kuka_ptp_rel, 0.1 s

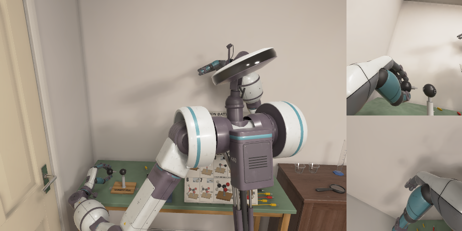R joints 80 25 -14 127 55 -100 105, 619 -56 710, 24 89 -38, 94 -31 -13, 119, tips 21 -14 152, 30 130 154, 6 130 155. L joints 7 31 25 80 -36 59 111, 576 528 122, 61 -75 -26, -60 -21 -77, 28, tips 21 -31 153, 35 -81 155, 9 -78 154. Torso joints 521. Base. Camera -761 471 926, 92 -24 -32, -25 -97 1

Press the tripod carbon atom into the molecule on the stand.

L: PTP_REL {A1 0.01, A2 0.09, A3 -0.02, A4 -0.07, A5 0.14, A6 0.14, A7 0.18}
L: GRIP(13.6)
L: SET_thumb({thumb_x 0.2, thumb_y 1.0, thumb_z 1.0})
L: SET_index({index_x 0.0, index_y -1.0, index_z 0.0})
L: SET_middle({middle_x 0.0, middle_y -1.0, middle_z 0.0})
